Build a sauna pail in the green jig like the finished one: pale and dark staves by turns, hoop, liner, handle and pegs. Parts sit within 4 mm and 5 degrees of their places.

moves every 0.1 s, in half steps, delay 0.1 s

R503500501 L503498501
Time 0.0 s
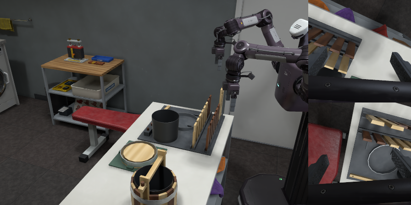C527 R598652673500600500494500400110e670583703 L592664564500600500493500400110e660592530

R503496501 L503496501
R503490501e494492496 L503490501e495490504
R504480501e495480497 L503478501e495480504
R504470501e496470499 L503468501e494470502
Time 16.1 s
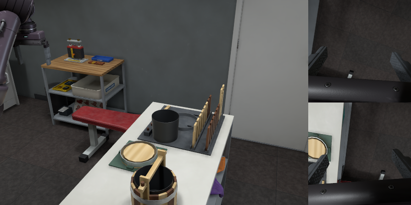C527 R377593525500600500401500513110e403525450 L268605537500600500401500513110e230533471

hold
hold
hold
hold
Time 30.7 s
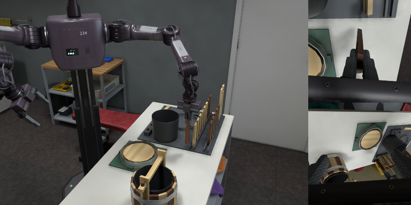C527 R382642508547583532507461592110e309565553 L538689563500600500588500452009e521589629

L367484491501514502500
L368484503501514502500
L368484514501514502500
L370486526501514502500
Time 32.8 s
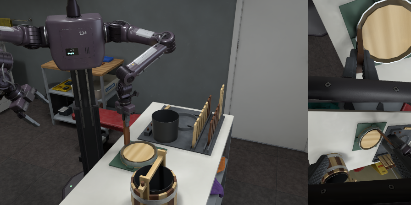C527 R382642508547582532507460592110e309564553 L460697573500600500571500430009e514595612

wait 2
L499498503
hold
L501500502
L501506504
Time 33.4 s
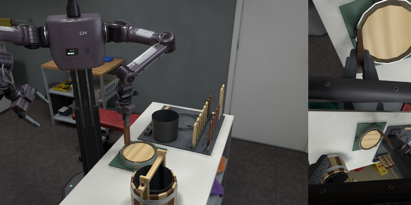C527 R382642508547582532507460592110e309564553 L460697573500600500571500430009e514595612

L501512504
L501516504
L501520502
L499526503
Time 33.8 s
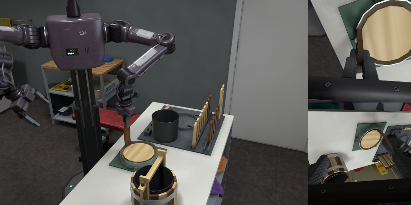C527 R382642508547582532507461592110e309564553 L461700573500600500571500430009e514596612

L499526503
L499522503
L501514502
L501506502
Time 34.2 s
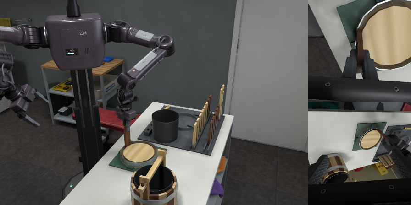C527 R382642508547582532507460592110e309564553 L461705573500600500571500430009e513599611

hold
hold
hold
L501502502500500500518
hold
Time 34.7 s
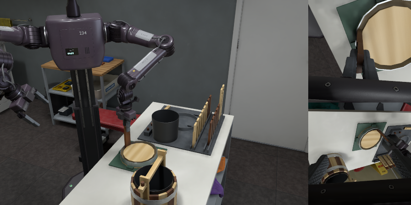C527 R381642508547582532507461592110e309564553 L461705573500600500571500430009e513599611

hold
hold
hold
hold
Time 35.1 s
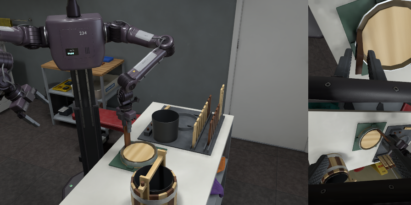C527 R382643508547582532507460592110e309564553 L461706573500600500571500430027e513599611

L499488503
L499468503
L508450510500508500500e513468513
L525438523500522500500
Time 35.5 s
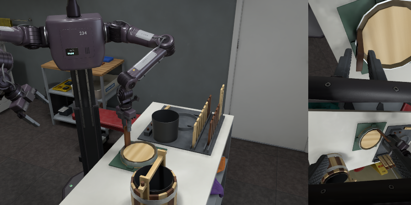C527 R382642508547582532507461592110e309564553 L461703573500600500571500430027e514598612

L548442543500542500500
L575456568500566500500
L590474582500580500500
L593488583500584500500
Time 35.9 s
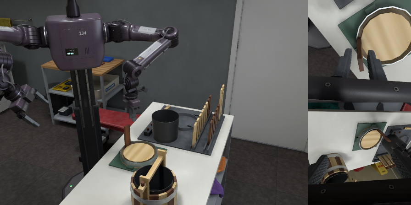C527 R381643508547582532507460592110e309564553 L471691582500600500546500411027e521590628

L591494577500582500500
L588498568500580500500
L588500555499582498500
L594500536499586498500
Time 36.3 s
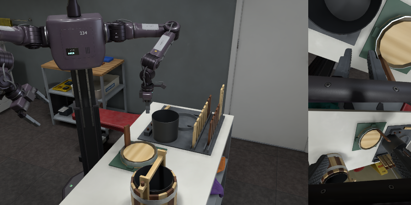C527 R382642509547583532507461592110e309564553 L491689599499600499486499401027e522590659

L599498520502590499500
L602498498501590497500
L604500476499590498500
L605500453500590500500
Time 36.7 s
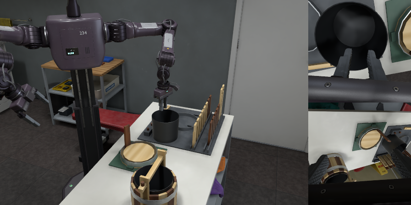C527 R382642508547583532507461592110e310564553 L513689603500600500428500430027e519590670

L604500438500590500500
L604502432499590498500
Re506500498 L603506435497586499500e510492404
L591510443497576499500
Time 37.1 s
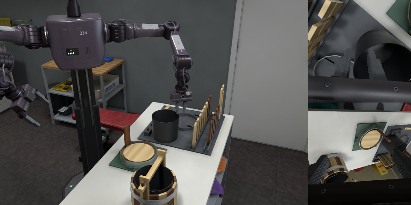C527 R382642508547583532507461592110e310564553 L537690591499600500400499491027e523590656

L575514452499562496500
L540522474499538498500
L516522491499516498500
L503512501
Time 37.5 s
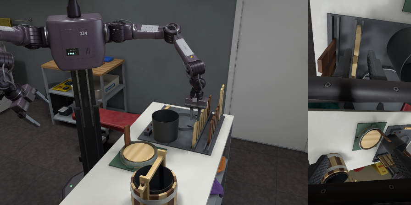C527 R382642508547583532507461592110e309564553 L553694580499600500407499536027e523590639

hold
hold
hold
hold
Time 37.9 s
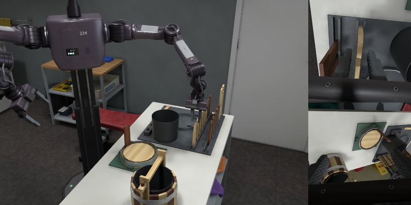C527 R382642508547583532507461592110e309564553 L553696580500600500407500537027e523590638

hold
L494498502
L492498503
hold
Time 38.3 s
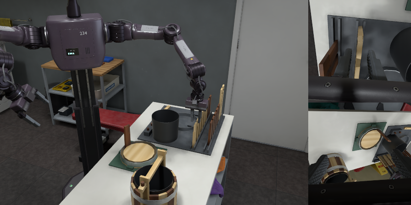C527 R382642508547583532507460592110e309564553 L553696579500600500407500537027e523590638

hold
L499500503
L499520503
L499542503500502500473
L498548501
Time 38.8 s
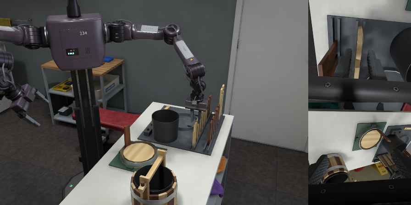C527 R382642508547583532507461592110e309564553 L553698580500600500407500537027e522591637

L498538501
L496520501
L497504503
hold
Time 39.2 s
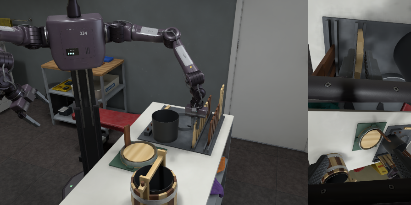C527 R382642508547583532507460592110e309564553 L553707579500600500408500538009e522594634

hold
hold
hold
L498476501
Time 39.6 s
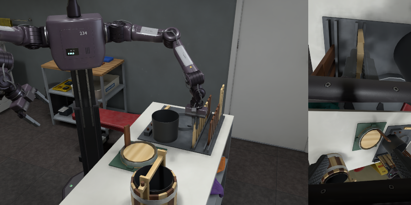C527 R382642508547583532507461592110e309564553 L553707580500600500408500538009e522594634

L496452501
L485438499
L468434492
L429444477
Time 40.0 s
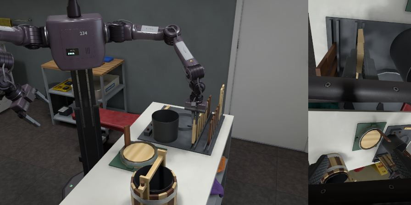C527 R382642508547583532507461592110e309564553 L551697579500600500408500538009e522591638

L393460462
L375476453e498488473
L372486450e494492456
L370492450e490498444
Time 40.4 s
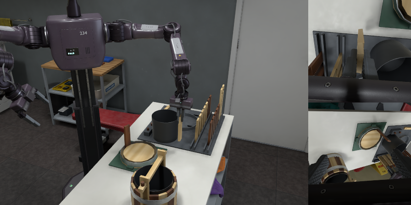C527 R382642508547583532507461592110e309564553 L529689570500600500408500538009e523588638

L371496452e487500435
L372496456e481502428
L369496459e477502423
L365494473e474502427
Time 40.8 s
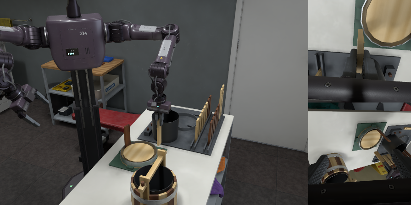C527 R382642508547583532507461592110e309564553 L500688559500600500408500538009e520588626

L363492488e473506431
L367490510e474504441
L371488530
L389490539
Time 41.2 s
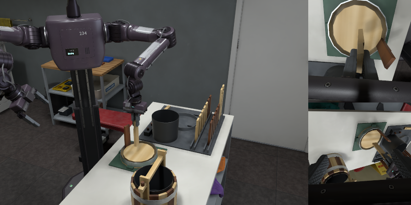C527 R382643508547582532507460592110e309564553 L467687559500600500408500538009e513589610

L413500541
L449522530
L478544518
L499546509
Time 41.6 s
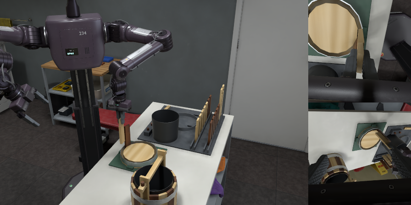C527 R381642508547582532507461592110e309564553 L454690565500600500408500538009e510591605

L506536506
L506518504
L501504504
hold
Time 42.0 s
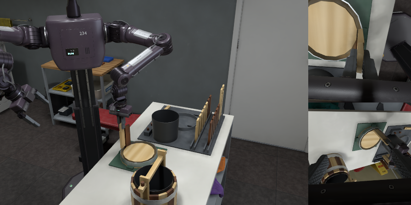C527 R382642508547582532507460592110e309564553 L455696566500600500408500538009e509595604

hold
hold
hold
L503498501
L503500503
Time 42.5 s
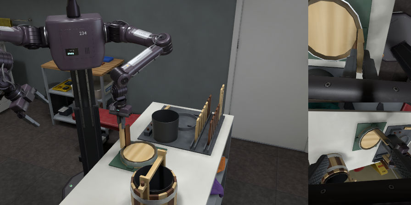C527 R382642508547582532507460592110e309564553 L455696566500600500408500538009e509595605

L503500503
hold
hold
L501502504
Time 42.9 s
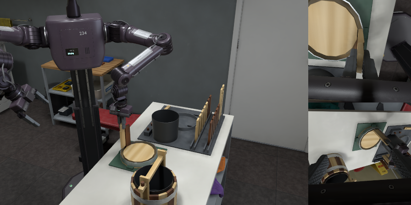C527 R382642508547582532507461592110e309564553 L455696566500600500408500538009e510595605

L504508507
L504514507
L501518504
L501524502
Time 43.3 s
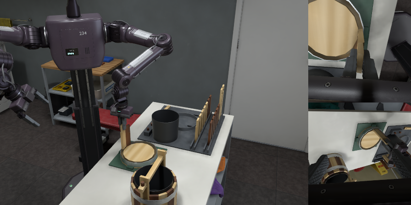C527 R382642508547582532507461592110e309564553 L456699567500600500408500538009e510596605

L500528500
L499524503
L499518503
L501510504
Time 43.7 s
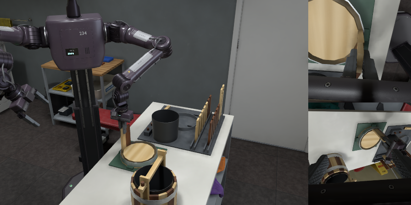C527 R382642508547582532507460592110e309564553 L456705566500600500408500538009e509599604

L501504504
hold
hold
L501504502500500500518
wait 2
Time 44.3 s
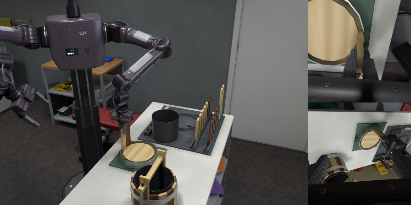C527 R381642508547582532507461592110e309564553 L456705566500600500408500538009e509599604

hold
hold
hold
L499494504
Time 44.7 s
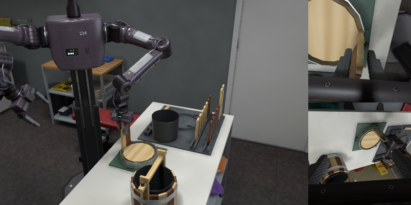C527 R382643508547582532507460592110e309564553 L456706566500600500408500538027e508600604

L499476504e501484497
L503454503e508472504
L520426504e520462523
L545412508e528454541
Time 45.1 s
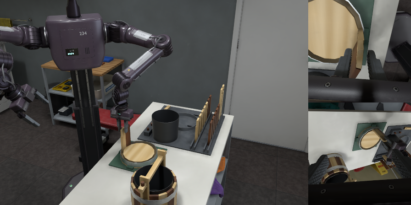C527 R382642508547582532507461592110e309564553 L456701567500600500408500538027e510596605

L581428515
L613454522
L630478524
L637494525
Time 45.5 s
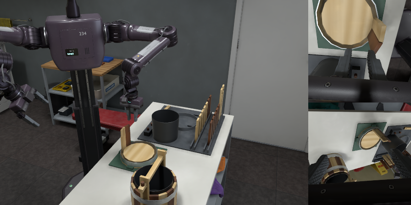C527 R381642508547582532507460592110e309565553 L473685569500600500408500538027e518588621

L636500523
L634500523e508494563
L632498524
L631498522
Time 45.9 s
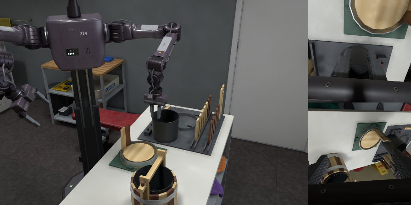C527 R382642508547583532507461592110e309564553 L503685574499600500408499538027e523588640

L632500524
L634500523
L632500524
L631502522
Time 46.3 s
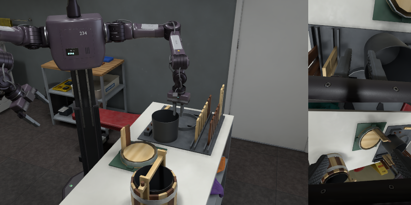C527 R382642508547583532507461592110e309564553 L537685579499600500408499538027e523588647

L629508521
L627514521e496504436
L614526519e490512419
L591534514
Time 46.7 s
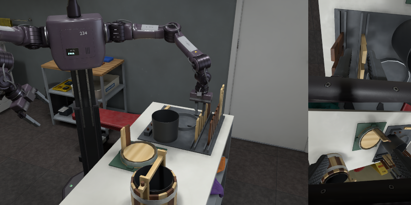C527 R382642508547583532507461592110e309564553 L566688584499600500408499538027e522590635

L552538510
L518532504
L501516502
hold
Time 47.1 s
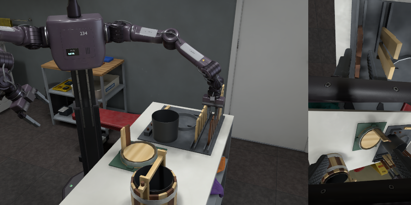C527 R382643508547583532507461592110e309564553 L576696585499600500408499538027e520595627

hold
hold
hold
hold
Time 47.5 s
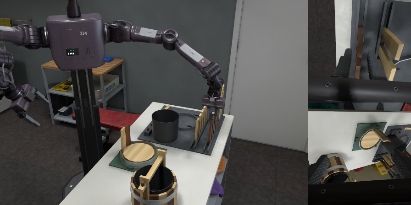C527 R382642508547583532507461592110e309564553 L576696585500600500408500538027e520595627

L494498500
L490496501
hold
hold
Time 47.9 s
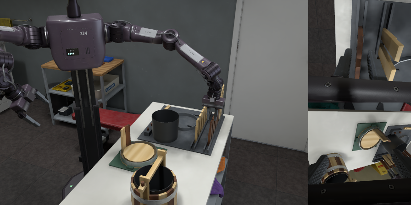C527 R382642508547583532507460592110e309564553 L576696585500600500408500538027e520595627

hold
hold
L497522503
L497544503500500500473
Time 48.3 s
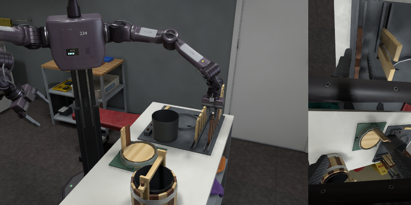C527 R382642508547583532507461592110e309564553 L575696585500600500408500538027e520595627

L496548501
L499540503
L497522503
hold
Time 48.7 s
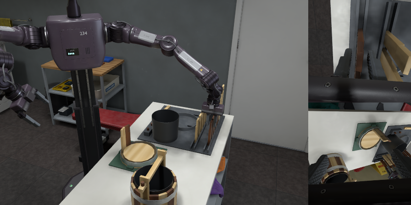C527 R382642508547583532507460592110e309564553 L576707585500600500408500538017e517603622

hold
hold
hold
hold
hold
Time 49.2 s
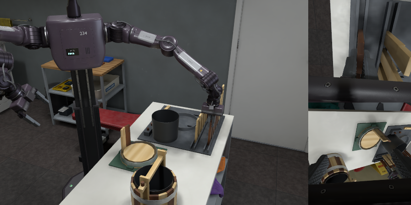C527 R382642508547583532507461592110e309564553 L576707585500600500408500538009e517603622

hold
hold
hold
L495474504
L495454504
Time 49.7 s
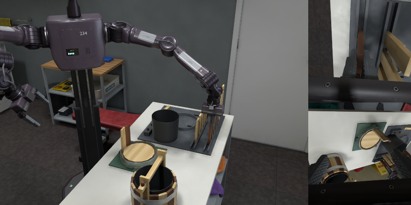C527 R382642508547583532507461592110e309564553 L576707585500600500408500538009e517603622

L490444501500498500500
L475444494
L441450475500494500500
L410460456500492500500
